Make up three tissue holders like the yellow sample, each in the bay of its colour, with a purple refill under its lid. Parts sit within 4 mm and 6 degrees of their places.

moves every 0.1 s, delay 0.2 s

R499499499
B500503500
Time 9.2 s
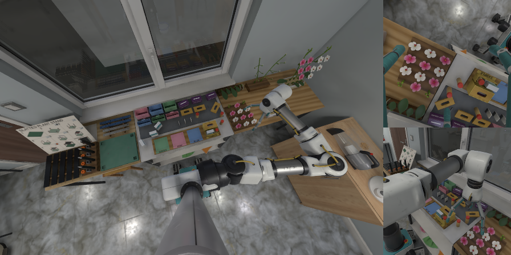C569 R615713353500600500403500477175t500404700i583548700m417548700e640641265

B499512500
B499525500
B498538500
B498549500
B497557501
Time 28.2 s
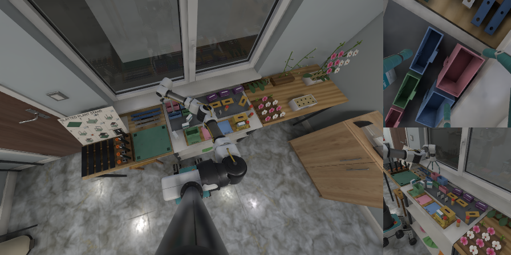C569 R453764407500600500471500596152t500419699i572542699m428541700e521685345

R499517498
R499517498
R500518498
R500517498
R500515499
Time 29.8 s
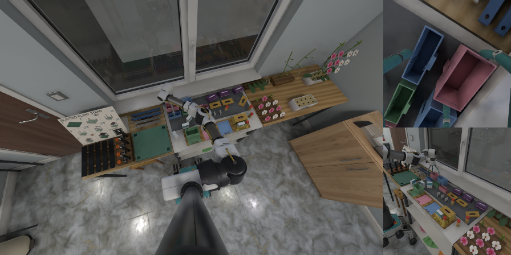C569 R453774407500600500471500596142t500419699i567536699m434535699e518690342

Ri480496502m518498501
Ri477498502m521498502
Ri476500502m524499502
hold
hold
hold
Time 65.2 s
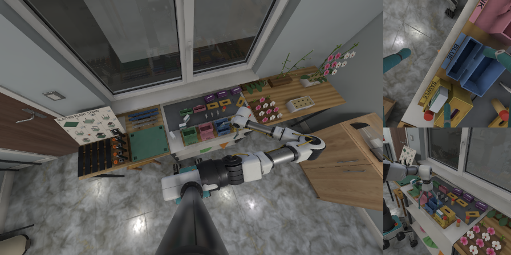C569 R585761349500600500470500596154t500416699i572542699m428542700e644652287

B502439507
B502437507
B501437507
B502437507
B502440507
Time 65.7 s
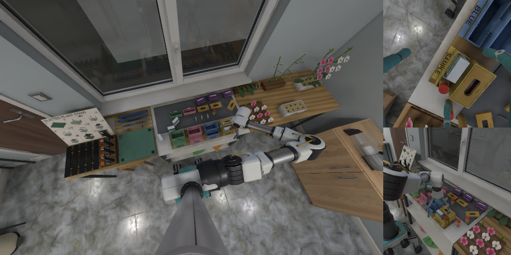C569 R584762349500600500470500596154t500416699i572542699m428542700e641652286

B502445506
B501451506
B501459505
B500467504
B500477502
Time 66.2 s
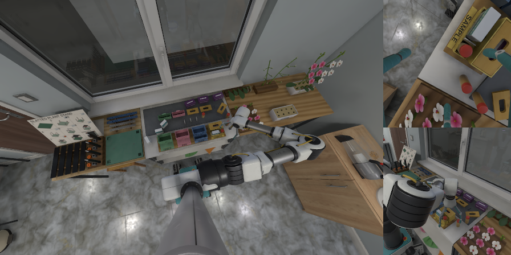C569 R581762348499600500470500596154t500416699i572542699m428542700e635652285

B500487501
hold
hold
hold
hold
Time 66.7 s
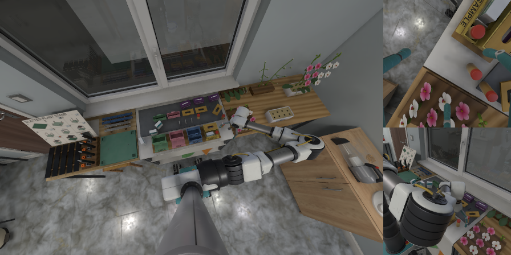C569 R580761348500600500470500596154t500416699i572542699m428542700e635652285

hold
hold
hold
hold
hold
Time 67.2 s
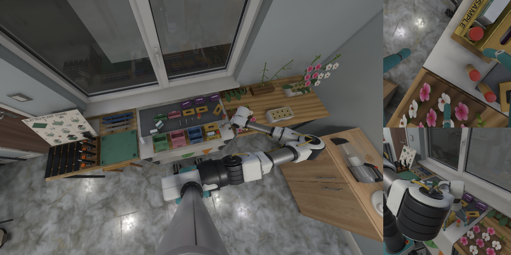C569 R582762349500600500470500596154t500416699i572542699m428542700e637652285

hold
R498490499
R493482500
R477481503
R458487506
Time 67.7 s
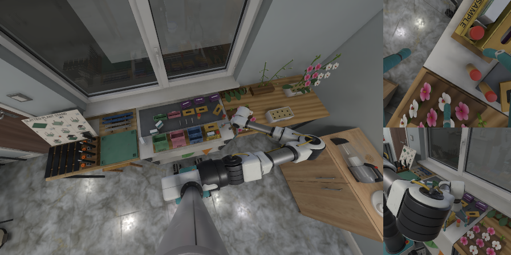C569 R582760349500600500470500596154t500416699i572542699m428542700e637651285

R441495510500501500500
R431500512
R426502513
R424503512
R424504512
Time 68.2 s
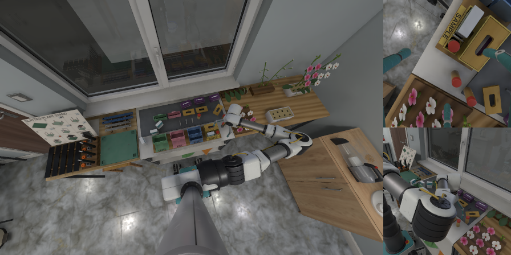C569 R559758353500600500471500596154t500416699i572542699m428542700e632668296

R424504513500501500500e454555547
R424505513
R424505513
R423505512
R423504512501501500500
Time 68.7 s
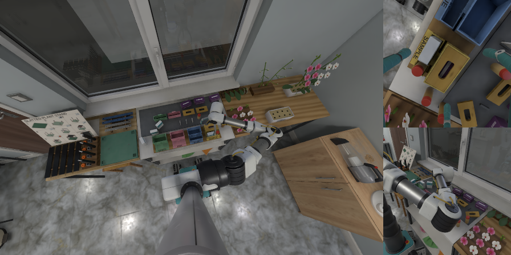C569 R534760357500600499472501596154t500416699i572542699m428542700e614690314

R424504512
R424504512
R424505513
R424505512
R424505513501501500500e432512526
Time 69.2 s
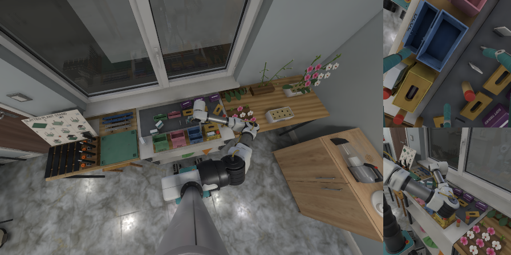C569 R503762362500600500473500596154t500416699i572542699m428542700e590703328

R424504512e431508524
R424504512e431504521
R424504512
R424505512500501500500
R424505512
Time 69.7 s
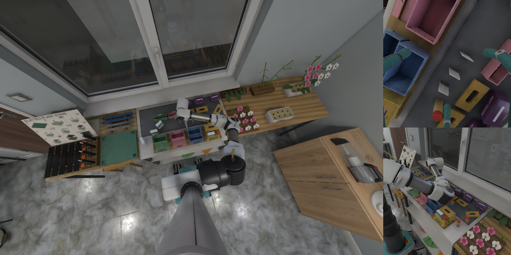C569 R478764367500600500474500597154t500416699i572542699m428542700e563706337

R424505512
R424504513501501501500
R425505512
R426506512
R429508511e427480494
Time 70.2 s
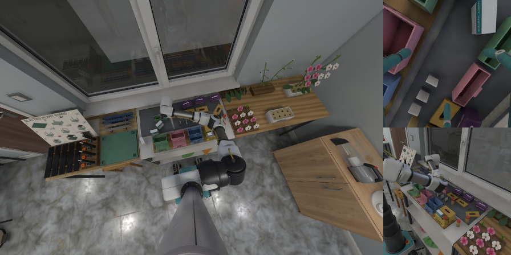C569 R447767372500600499475501597154t500416699i572542699m428542700e535704339

R435509511501501500500
R449512508
R464512505
R480509503
R491505501
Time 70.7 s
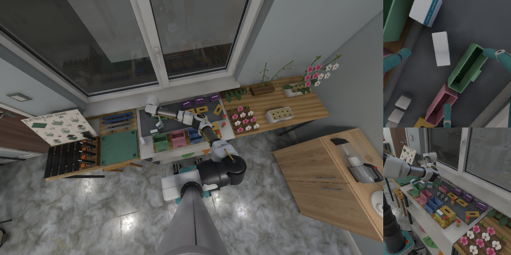C569 R428771376501600499476501597154t500416699i572542699m428542700e510697335

hold
hold
hold
hold
hold
hold
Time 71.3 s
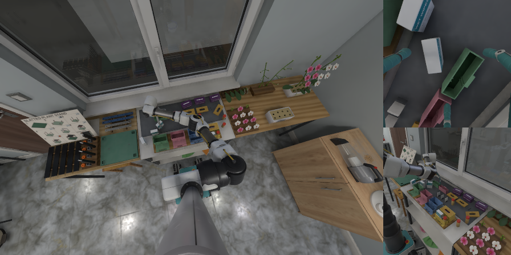C569 R426772376500600500476500597154t500416699i572542699m428542700e507697334

hold
R500500498
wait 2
R499506499
R499513499
R498518498
R499519498
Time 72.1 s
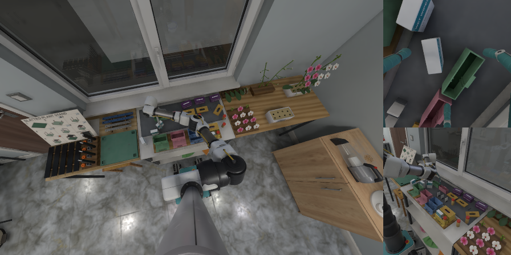C569 R425775376500600500476501597154t500416699i572542699m428542700e507697334

R499516498
R500513499
R499508499
hold
hold
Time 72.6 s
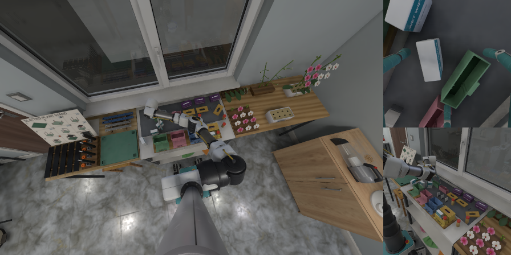C569 R425781376500600500476500597154t500416699i572542699m428542700e506699332

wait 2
Ri493496501m505497500
hold
Ri493496501m505497500
Ri495497500m505497500
Ri494497500m506497500
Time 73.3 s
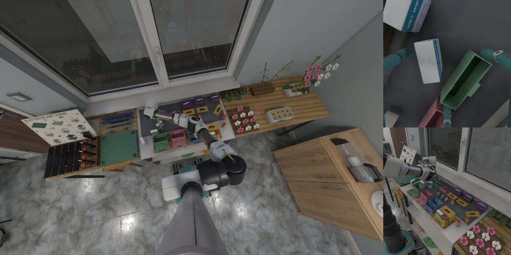C569 R425781376500600500476500597147t500416699i567539700m432539700e505699332

Ri493498500m508497500
Ri491498500m510497501
Ri488499501m513497501
Ri486498501m515497502
Ri484499502m516499502
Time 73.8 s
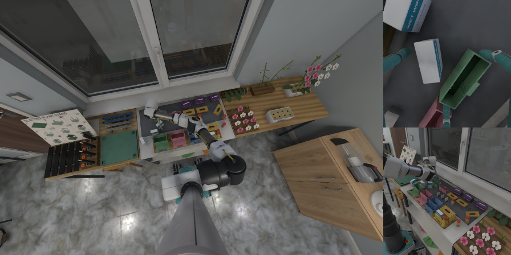C569 R425781376500600500476500597144t500416699i566537699m434537699e505699332

hold
hold
R500490498
R500480498
R500464497
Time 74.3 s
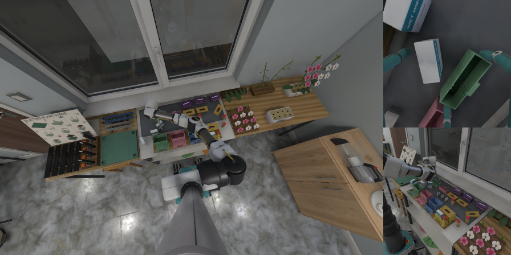C569 R425780376500600500476500597145t500416699i566538699m434538699e506699332

R500451494e511486513
R502441487
R503438477
R505451460500499500500
R507467445e521510503
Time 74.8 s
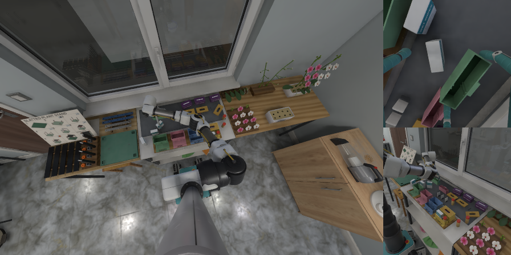C569 R426764373500600500476500597145t500416699i566538699m434538699e510696336

R509483434e524508505
R510492428e525500509
R510496426e522492512
R510498424e517489511
R510499424e512486511
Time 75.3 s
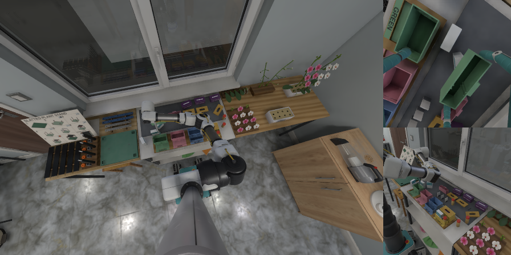C569 R428755351499600501475499597145t500416699i566538699m434538699e519697339

R510499424e506491506
R510499424500499500500e501491505
R510499426e496492503
R509502431e493497500
R507506440e492504496
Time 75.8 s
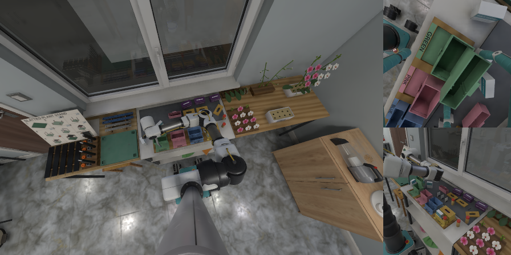C569 R433755320499600502475498597145t500416699i566538699m434538699e521694342

R505512454
R504518468
R502524480
R501526488
R500524493
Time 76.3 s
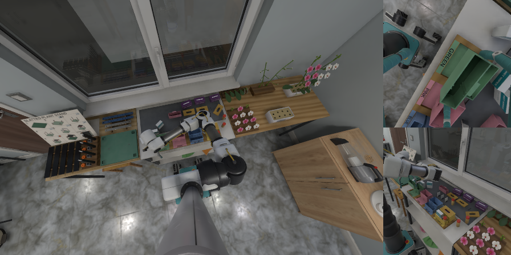C569 R435760306500600501475499597145t500416699i566538699m434538699e519696340

R500519496
R500512498
hold
hold
hold
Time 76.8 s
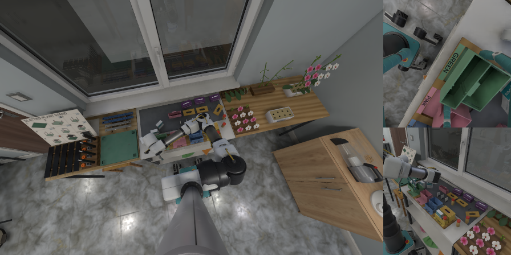C569 R435767304500600501474499597145t500416699i566538699m434538699e520700338

R499500499
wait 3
R499500500
R499501502
R498503503
R498504504
R498504504
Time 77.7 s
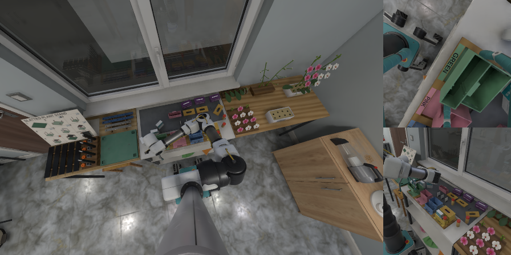C569 R435768305500600501475499597145t500416699i566538699m434538699e520700338

R499505502
R499506501
R500507500
R500507499
R500508499
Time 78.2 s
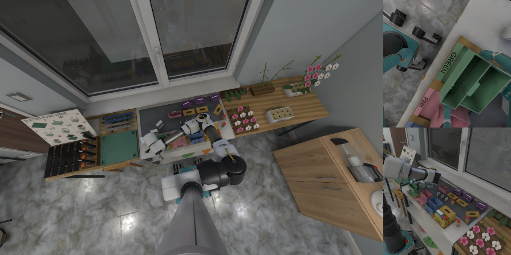C569 R435770306500600501474499597145t500416699i566538699m434538699e521701338

R499508499
R499507499
R499507499
R499507499
R499507499
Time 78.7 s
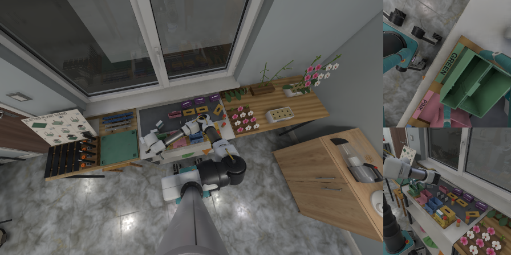C569 R435773306500600501474499597145t500416699i566538699m434538699e521702337

R499507499
R500507499500500499500
R500507499
R500507500
R499507500501500499500
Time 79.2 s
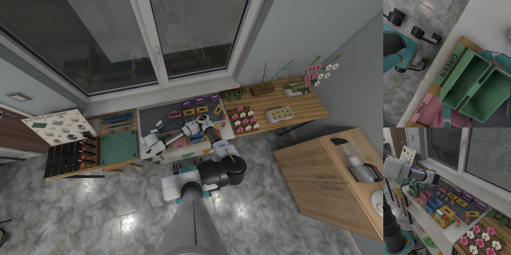C569 R435776306500600501475499597145t500416699i566538699m434538699e521703337

R499507500
R499506499
R499506499
hold
R499503499
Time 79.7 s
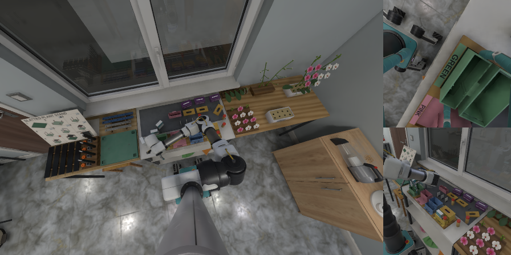C569 R435779306501600501474499597145t500416699i566538699m434538699e521704336

R499503499
R499504499
R500505500500500501500e502499501
R500504500
R500503500
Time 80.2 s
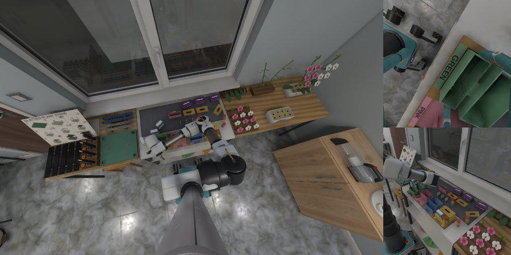C569 R435781306501600501475499597144t500416699i566538699m434538699e521705335

hold
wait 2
Ri505503500m495503500
hold
Ri506504500m495503500
Ri506503500m497502500
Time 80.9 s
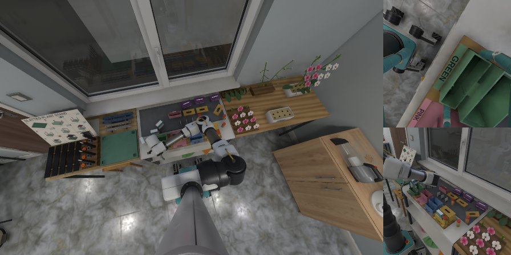C569 R435782307500600501475499597147t500416699i568538699m432539700e521705336

Ri502501500m499501500
hold
Ri498499500
Ri499500500
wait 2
R499490499
R500479500
R501463505
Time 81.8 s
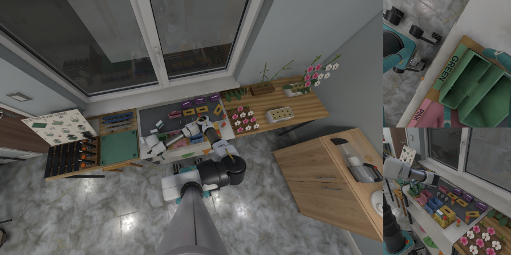C569 R435782307500600501475499597154t500416699i572541699m428541700e521705336

R504453514
R509452530
R515458546e523472521
R520472559e531474521
R522484567499501500500e534478518
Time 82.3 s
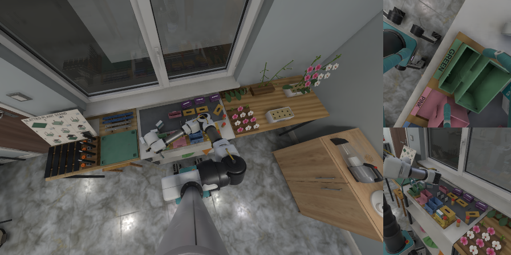C569 R436768312500600501474499597154t500416699i572541699m428541700e524698341

R523494571e535482515
R523498572
R523501573
R523501573
R524502573
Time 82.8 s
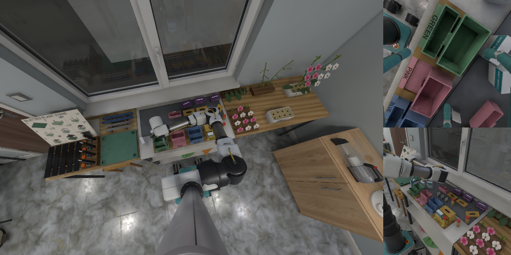C569 R444763337500600500475500597154t500416699i572541699m428541700e537691347

R524502573
R524503573e514486506
R523506571500501500500
R522511566
R518516558
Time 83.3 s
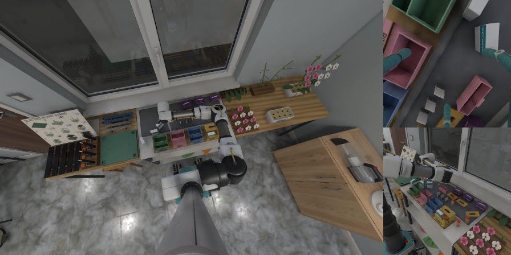C569 R454765368500600500475500597154t500416699i572542699m428541700e544686349

R513520541
R508520525
R504514511
hold
hold
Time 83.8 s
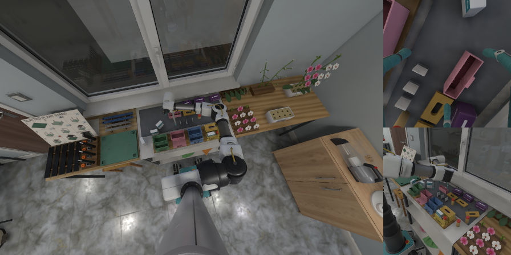C569 R459772384500600499476501597154t500416699i572542699m428541700e543687348

hold
R500500499
hold
R499501499
R500507499
R501514499500500499500
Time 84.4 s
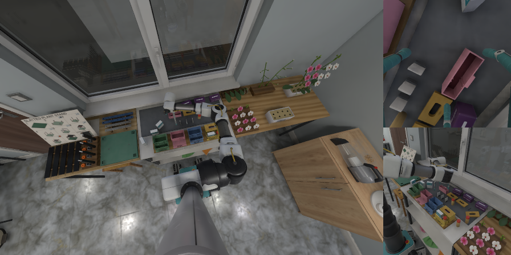C569 R459773384500600500476500597154t500416699i572542699m428541700e543687348

R501518499
R501518499
R500516499
R500513499
R499508499
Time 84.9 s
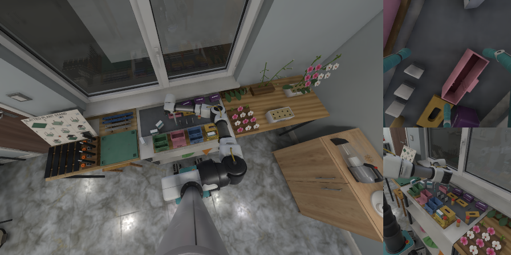C569 R460779384501600500476500597154t500416699i572542699m428541700e542690347

R499504499
hold
hold
hold
Ri494496500m506497500
hold
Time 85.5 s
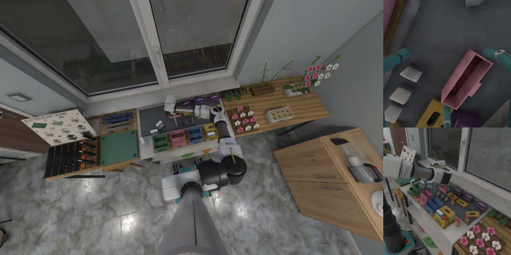C569 R460781384500600500476500597154t500416699i572542699m428541700e541691346

Ri494497500m506497500
Ri493497500m506496500
Ri491496501m508496501
Ri489496501m510495501
Ri486496502m513496502
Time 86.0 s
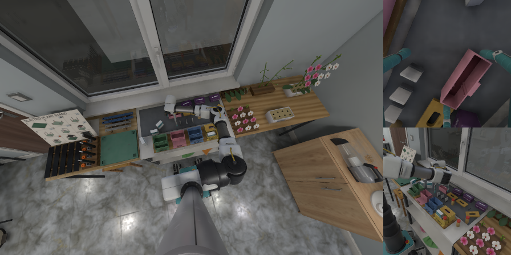C569 R460781384500600500476500597144t500416699i566536699m433537699e541691346

Ri485497502m515497502
Ri484499502m517500502
Ri483500501m517501501
hold
hold
R499490499
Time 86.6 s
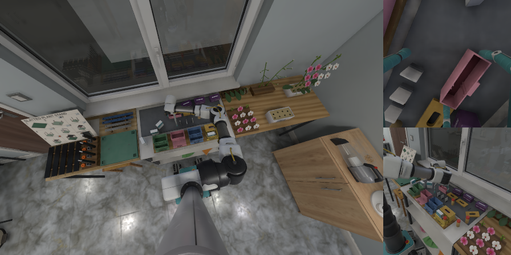C569 R460781384500600500476500597144t500416699i566537699m434538699e541691346

R500479497e504489505
R500464492e510483507
R502454483e516480508
R506455467e523484506
R509462451
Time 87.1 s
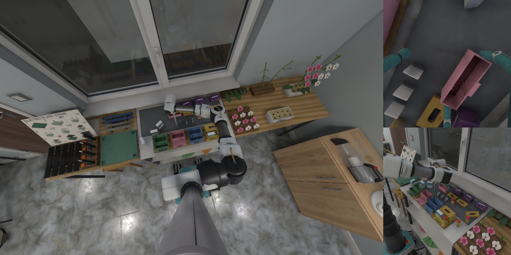C569 R460773383500600500476500597145t500416699i565538699m434539699e544687348

R512473437
R513480429
R513485426
R513486425e521505496
R513487424e517505496
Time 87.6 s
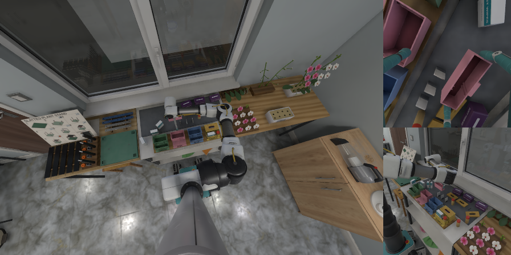C569 R464762361500600501476500597145t500416699i565538699m434539699e555687348

R514487425e514505496
R513487425e510507496
R513488426
R512490429
R511495435
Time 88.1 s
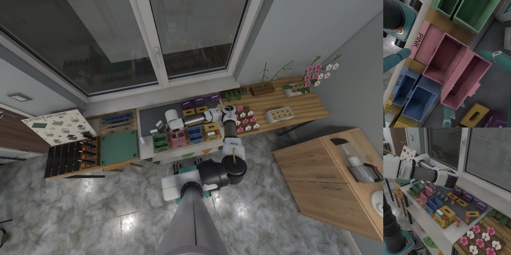C569 R469758334500600500476500597145t500416699i565538699m434539699e559689347

R509503449
R506512463
R504521477
R502525486499500500500
R501524493
